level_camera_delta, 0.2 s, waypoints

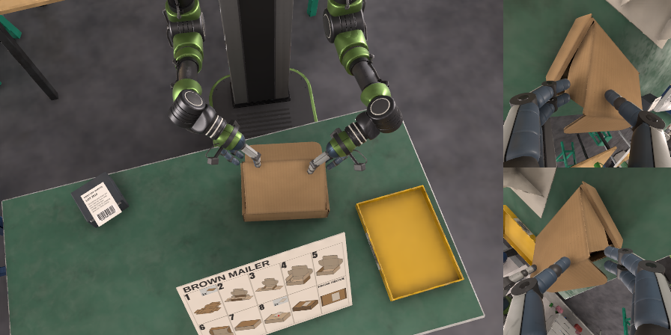R -66 1235 507, 38 91 -19, -80 42 42, 49, tips 0 -34 146, 12 33 147, -12 33 146. L 138 1258 496, -44 89 -16, -74 -46 -49, 50, tips 0 35 145, 12 -33 147, -12 -33 146. Base. Camera 2210, -4 93 37, 100 4 0

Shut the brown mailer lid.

R512524562491509512501t500499500i500500500m500501501 L512504506499502500498t500498500i500500500m500501501 B500500500
